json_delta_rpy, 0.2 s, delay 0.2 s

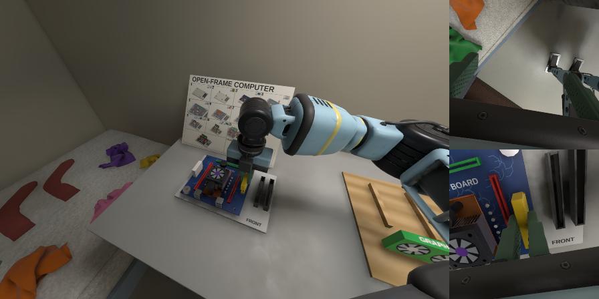R 493 -128 74, 0 0 -100, -53 -85 0, 11. L 358 460 102, -1 0 -100, 0 -100 0, 110. Base. Camera 220 -15 445, 74 -13 -66, -17 -99 0

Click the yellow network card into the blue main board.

{"right": {"position": {"x": 0.1, "y": -0.1, "z": -0.7}, "grip": 0.06}}
